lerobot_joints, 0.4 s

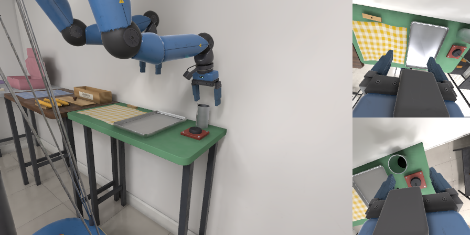R joints 9 11 89 1 -83 -3, 561 -293 138, 28 -3 -96, -11 -99 0, 94. L joints -24 25 87 0 -112 24, 532 14 234, 0 0 -100, 0 -100 0, 94. Torso joints 819. Camera -129 -643 289, 77 56 -30, 60 -80 5
{"right_j1.pos": 9.4, "right_j2.pos": 10.9, "right_j3.pos": 88.9, "right_j4.pos": 0.7, "right_j5.pos": -83.5, "right_j6.pos": -3.4, "right_grip.pos": 100, "left_j1.pos": -24.1, "left_j2.pos": 25.1, "left_j3.pos": 87.3, "left_j4.pos": 0.0, "left_j5.pos": -112.4, "left_j6.pos": 24.1, "left_grip.pos": 100, "t1.pos": 819.5}

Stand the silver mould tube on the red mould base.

{"right_j1.pos": 5.1, "right_j2.pos": 13.2, "right_j3.pos": 84.7, "right_j4.pos": 0.0, "right_j5.pos": -79.9, "right_j6.pos": 1.4, "right_grip.pos": 100, "left_j1.pos": -24.1, "left_j2.pos": 25.0, "left_j3.pos": 87.4, "left_j4.pos": 0.0, "left_j5.pos": -112.4, "left_j6.pos": 24.1, "left_grip.pos": 100, "t1.pos": 819.5}
